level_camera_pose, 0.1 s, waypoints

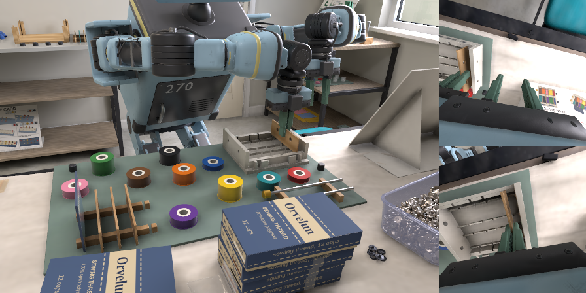R 189 387 903, 0 100 -1, 94 0 35, 3. L 295 328 999, 6 99 -15, 94 0 35, 40. Base. Camera 454, 1 44 90, 100 -2 0
R547597476500600499594500535003 L574582500506599485594500535040 B500500500

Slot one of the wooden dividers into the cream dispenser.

R547597476500600499594500534000
